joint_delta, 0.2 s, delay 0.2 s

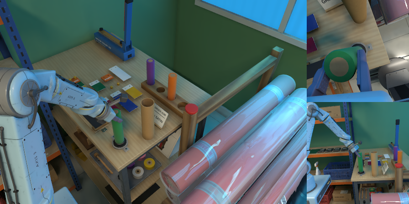R joints -56 18 -19 126 -65 27 -86, 461 227 178, 57 -10 -82, -17 -99 0, 41. Torso joints 542. Base. Camera 125 -365 917, 47 54 -69, 75 -66 0

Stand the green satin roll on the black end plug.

R500500500500500500501517 B500500500
